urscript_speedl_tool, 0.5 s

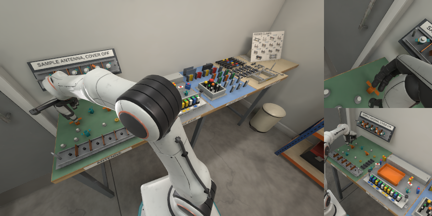R -496 507 428, -3 100 1, -82 -3 57, 28, tips 21 42 176, 34 91 178, 9 91 178, -14 57 94, -30 55 84. Base. Camera 611, 0 71 70, 100 0 0

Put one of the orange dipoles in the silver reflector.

speedl(in_tool([-0.043, 0.071, 0.061, 0.00, -0.02, 0.51]), a=5)
rq_move(203)
set_thumb([0.000, 0.000, 0.000])
set_index([0.000, 0.000, 0.000])
set_middle([0.000, 0.000, 0.000])
set_ring([0.000, 0.000, 0.000])
set_little([0.000, 0.000, 0.000])
set_base([0.000, 0.000, 0.000])
